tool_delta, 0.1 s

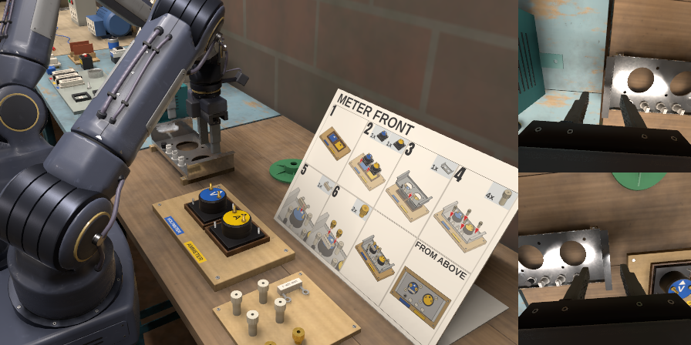R -117 497 1028, 1 100 -1, 52 -1 -85, 50. L -250 499 1241, 0 100 0, 52 0 -86, 51. Base. Camera 595, 0 49 87, 100 0 0

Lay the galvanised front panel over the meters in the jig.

R499501503 L500501503500500499500 B500500500
